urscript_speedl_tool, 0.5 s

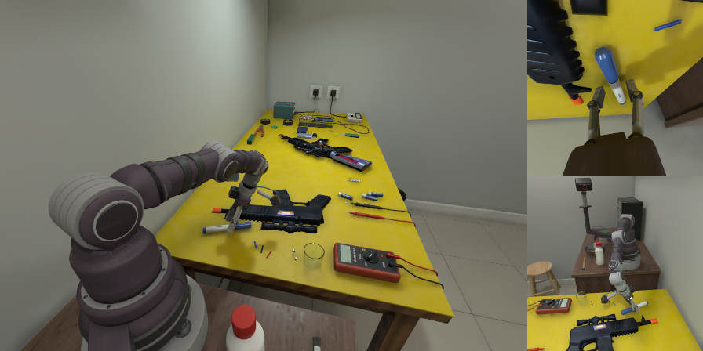R -92 443 505, -42 91 -8, 18 0 -98, 36. Camera 1231, 0 50 86, 100 0 0

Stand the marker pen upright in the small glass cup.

speedl(in_tool([0.002, 0.000, 0.008, 0.00, 0.00, 0.00]), a=5)
rq_move(254)
